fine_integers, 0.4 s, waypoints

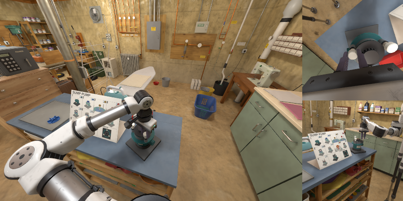R 594 27 173, 0 -1 -100, 63 78 -1, 27. Base. Camera 258 -1 628, 82 -1 -57, -1 -100 0
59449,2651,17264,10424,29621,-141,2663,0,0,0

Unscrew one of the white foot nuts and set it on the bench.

59451,2730,17267,835,31400,-110,1855,6,-3,3
